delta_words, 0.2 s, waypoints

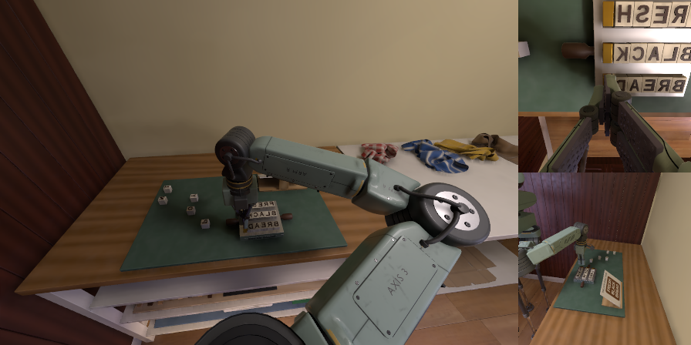R -47 426 315, 0 100 0, 99 0 11, 0. Base. Camera 514, 0 62 79, 100 0 0

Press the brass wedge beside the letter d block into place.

R up 4 ccw 4 open 28 B500500500
